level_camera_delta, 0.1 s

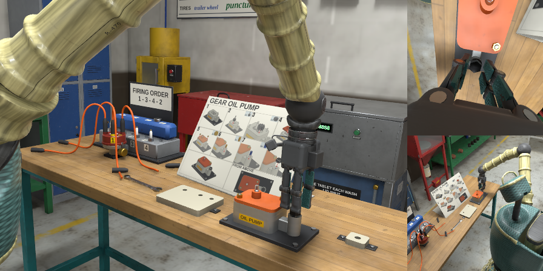R 229 352 855, 0 100 0, 71 0 70, 31. Camera 447, 1 23 97, 100 -3 0

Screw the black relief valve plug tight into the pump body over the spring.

R500501500501441500500
